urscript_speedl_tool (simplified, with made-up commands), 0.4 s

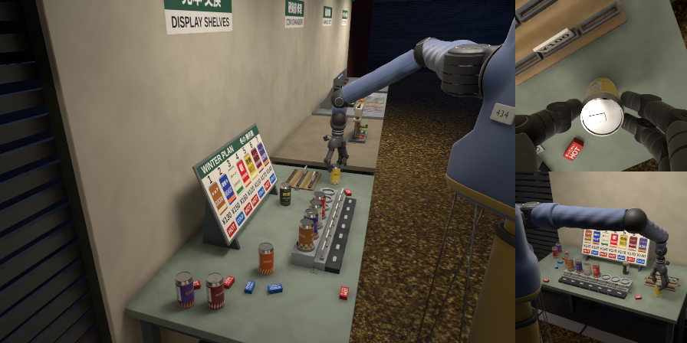R 399 704 1762, 0 100 0, 79 0 61, 45, tips 0 -35 176, 15 33 178, -15 33 178. Base. Camera 797, -1 38 92, 100 1 0

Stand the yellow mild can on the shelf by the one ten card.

speedl(in_tool([0.000, 0.001, -0.004, 0.00, 0.00, 0.00]), a=5)
rq_move(209)
set_thumb([0.000, 0.015, -0.006])
set_index([0.000, -0.007, -0.003])
set_middle([0.000, -0.008, -0.003])
set_base([0.000, 0.000, 0.000])
